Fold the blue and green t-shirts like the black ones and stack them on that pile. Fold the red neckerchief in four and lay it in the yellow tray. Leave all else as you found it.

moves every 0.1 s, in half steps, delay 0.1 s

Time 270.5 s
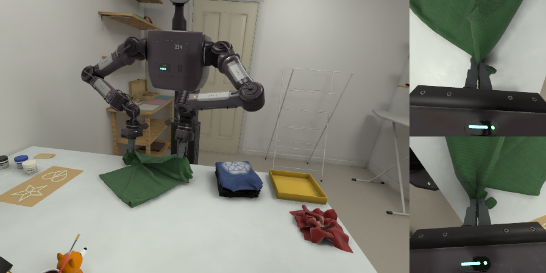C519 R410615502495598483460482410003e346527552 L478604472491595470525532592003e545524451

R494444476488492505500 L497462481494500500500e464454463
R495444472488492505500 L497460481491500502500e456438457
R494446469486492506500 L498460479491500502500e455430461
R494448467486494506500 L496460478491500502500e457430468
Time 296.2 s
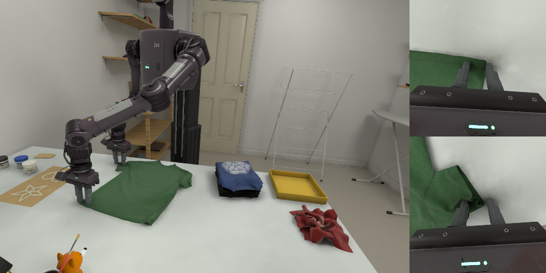C519 R397633498500600500404500529035e398563581 L392633418498600495405500530030e457530440

L506502500500500500490
R508504500499500502486 L508502500500500500492
R506502502 L508502500
R506502502500500500495 L508502502500500500497
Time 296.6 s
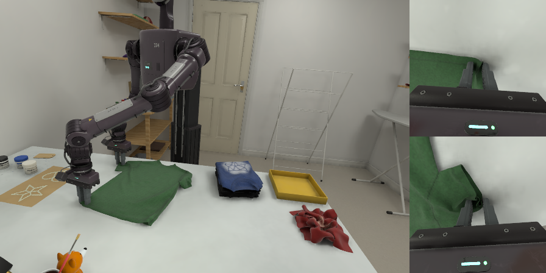C519 R398633497500600500404500529020e398563581 L393633418498600495405500530016e458530440

R506504500 L508502500
R506502500500500500495 L508502500500500500496
R508502500 L508502500
R506502500500500500497 L508502500500500500497
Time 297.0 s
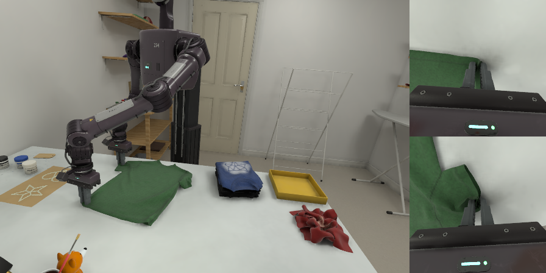C519 R399633497500600500404500530009e398563581 L394633418498600495405500530009e459530439

R506502500 L508502500
R506502502 L508502502
R506502500 L510502501
R506502500500500500495
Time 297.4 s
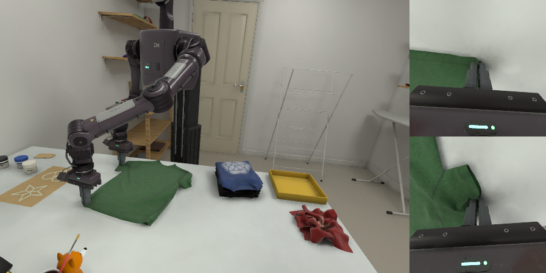C519 R400633497500600500404500529004e398563581 L394633418498600495405500530003e461530439

hold
R504502501
hold
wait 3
R511492499 L508498502
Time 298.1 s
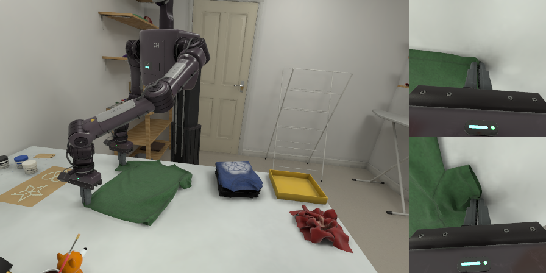C519 R400633497500600500404500529003e398563581 L395633417498600495405500530003e461530439

R518482496 L508492500
R522476496498500499500 L508490500
R524472496499500498500 L506486500499500502500
R526470497 L508486500
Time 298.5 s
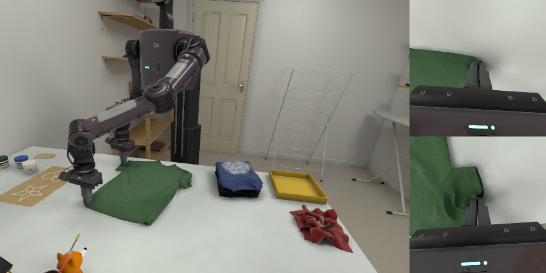C519 R403630496501600500404501529003e400563581 L396632417498600495405500530003e462530438

R529468493501500498500 L508486500501500502500
R531466492499500498500 L510486501
R534464491499500498500 L511486499501500502500
R538462492499500496500e548500482 L511486499
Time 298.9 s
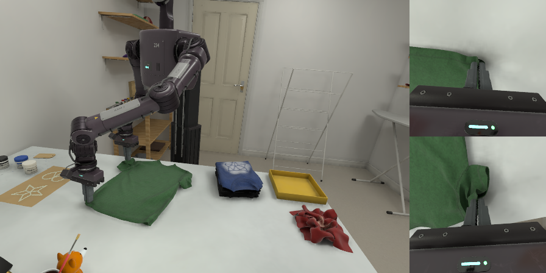C519 R410623494502600499404503530003e408563580 L398629417497600496405498530003e466530435

R540456490 L513486499499500502500
R542454489501500498500 L513486497499500502500
R545454487499500496500 L515488498501500502500
R547460488 L517488498501500502500
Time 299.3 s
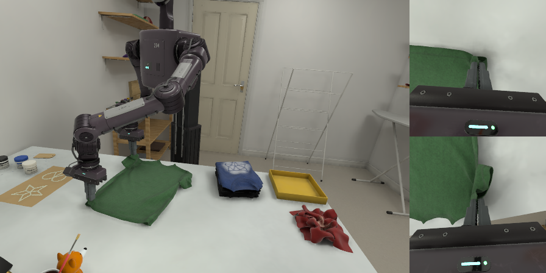C519 R418614491505600499405505529003e418563577 L400627416495600496405497530003e471529433

R547470488499500496500 L517488498501500504500
R547486488499500496500 L518490496
R549502488499500496500 L518492496
R547520486497500495500 L517496498
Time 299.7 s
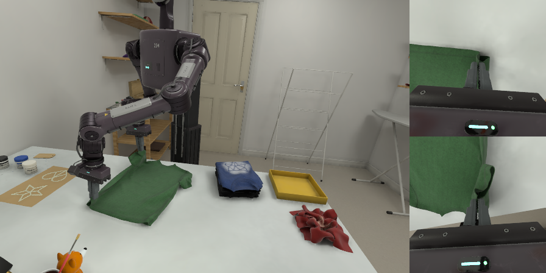C519 R430607488508600498405508530003e423562573 L404624415493600497405494530003e478528431

R545532485498500493500 L517500498499500502500
R545538487498500493500 L516504496
R544538489498500493500 L516506496e505496495
R540536490497500495500 L513508497
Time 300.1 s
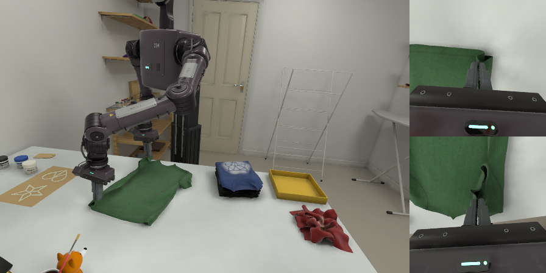C519 R439613485512599497405512529003e418564570 L408625414492600497405493530003e481528430

R536534491497500495500 L513508497
R531532492 L513508499
R531528494 L511508499
R526526495499500498500 L508508500
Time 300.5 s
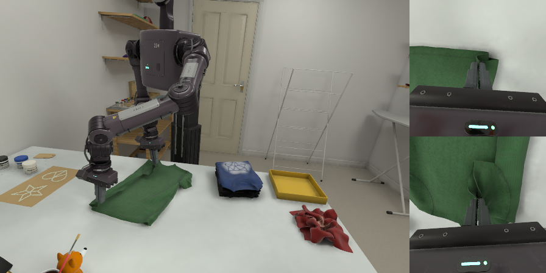C519 R447622482514599496406515529003e412565566 L411627413492600497405493530003e483528430

R524526494 L508508500
R522524496499500498500 L506506500
R518518496499500498500 L504506499
R509510498
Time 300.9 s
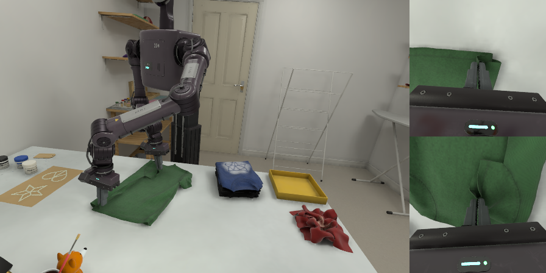C519 R453628480515599496406516529003e408565562 L412629412492600497405493530003e484529430

L501500504
hold
hold
hold
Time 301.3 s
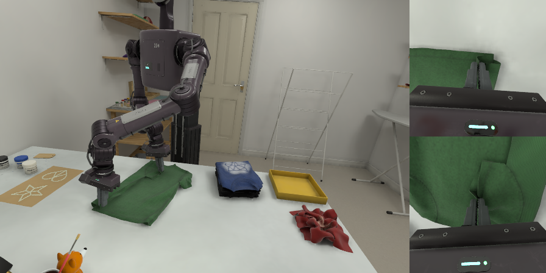C519 R454629480516599495406517529003e408565561 L413630412492600497405493530003e484529430

hold
R503498503 L504498499501500498500
R504498501 L509498498499500496500
R506500502 L513498499498500493500
R506500502 L515498498498500493500
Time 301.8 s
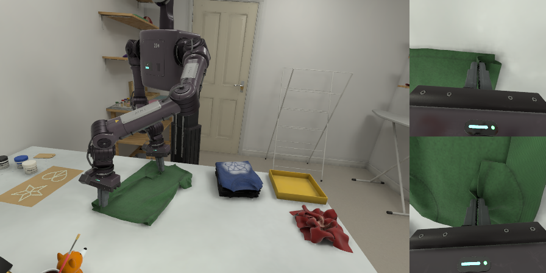C519 R455629480516599496406517529003e408565560 L414630411494600496405495530003e484529430

R504500501 L513496497498500493500
R502500501 L511498499
R502500501 L506498502499500498500
hold
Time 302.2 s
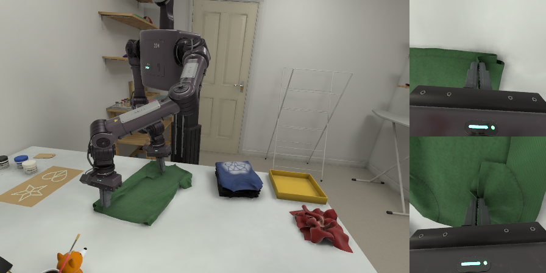C519 R456629480516599496406517529003e408565560 L416629411498600495405499530003e483528430

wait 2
L499498502
hold
R499498502501500498537 L499498502500500500537
hold
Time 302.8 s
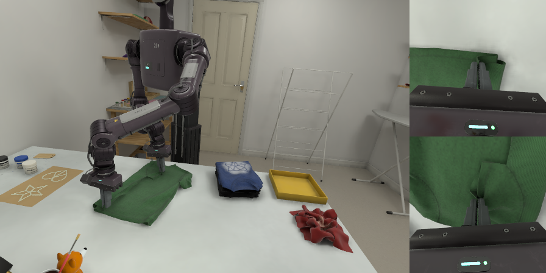C519 R456629479517599496406517529003e409564560 L417630410498600495405500530003e483528430

hold
R501500504
hold
hold
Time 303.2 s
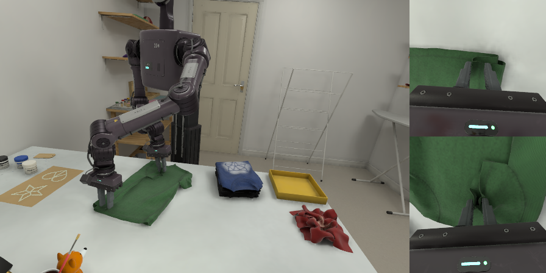C519 R456629480517598496406517529023e409564560 L417630410498600495405500530031e483528430

hold
hold
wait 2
Re491498489
Re482498476
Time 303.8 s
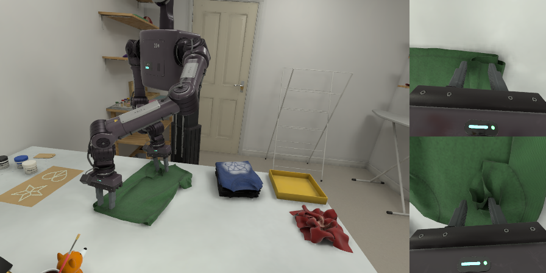C519 R456629480517598496406517529040e408564559 L417629410498600495405500530040e483528430

Re474496466
Re471494461
R499498502500500500500e470492459
R499498502e467488456
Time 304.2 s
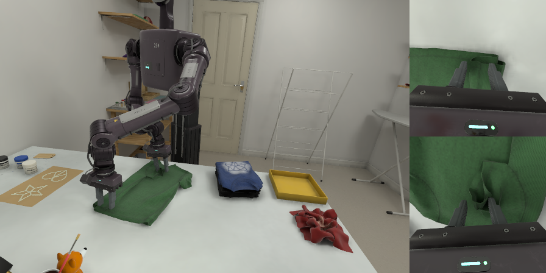C519 R456629480517598495406517529040e403564554 L417630410498600495405500530040e483528430

Re462484450
Re460480448
Re459476445
Re459470443
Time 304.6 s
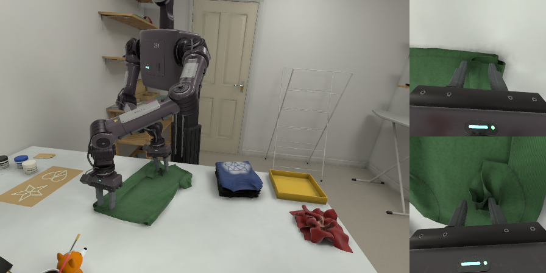C519 R456629480517599495406517529040e392559541 L417630410498600495405500530040e483528430

Re460464441
Re464460441
Re468456442
Re474454443
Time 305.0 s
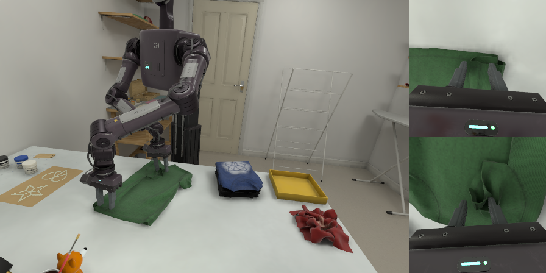C519 R456629480517599495406517529040e384550528 L417630410498600495405500530040e483528430

R506500500e488468459 L508498502
R515502498499500498500e505488481 L517500498
R526500497499500496500 L524500496
R531498494499500496500 L526500497
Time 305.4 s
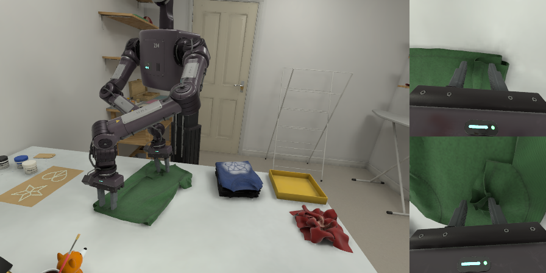C519 R458630479518598495406518529040e383546523 L419630410498600495405500530040e485528430

R536500491497500495500 L531500494
R542498491498500493500 L536498491
R542496491498500491500 L531494494
R542494491497500489500 L526490497498500499500
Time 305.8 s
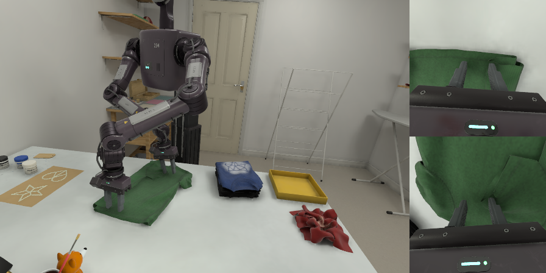C519 R467629477522597494407523529040e388547521 L426630408498600495405500530040e491527429

R526490495496500491500 L519484499496498501500
R511482499493500494500 L512476501493500502500
R501472498493500496500 L508468502494500500500
R496466499495500495500e478492498 L506464502496500501500
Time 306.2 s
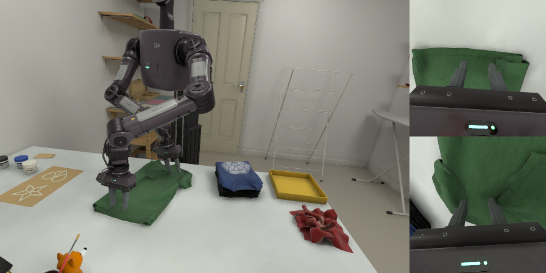C519 R472627475528596491409529528040e389548522 L430626407498600491405500530040e497525429

R494460498495502495500 L503460503496500501500
R495458496495502496500 L505460505496500501500
R494460498 L503462505496500501500
R494464500497500497500 L503466505496500501500e506484493
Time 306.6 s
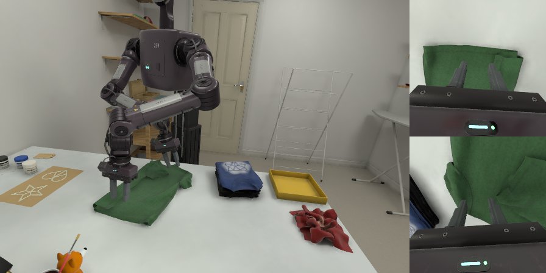C519 R470618474531594487410533528040e385546522 L431618408497599488405500530040e501522428

R496478501 L501476504
R498492501
hold
hold
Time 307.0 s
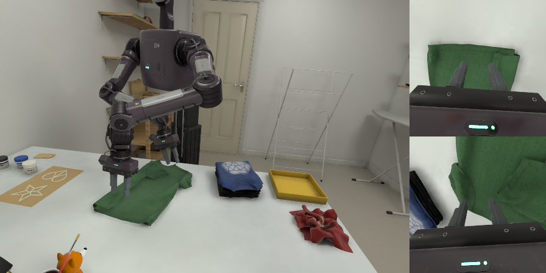C519 R470614474532594486410535528040e383546522 L431614408496599487405500530040e503520427

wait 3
R501498504
hold
hold
R475496510499502502495 L506494510500504500500
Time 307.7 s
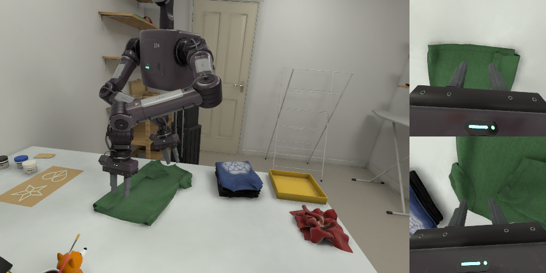C519 R470614474532594486410534528040e383546522 L431614408496599487405501530040e503520427

R450494515501506504500 L510490517501508498500
R437492518503508505500 L513488522502510499500
R432492521503508503500e453490520 L512486524502510499500
R426494521503508505500 L514486525502512499500
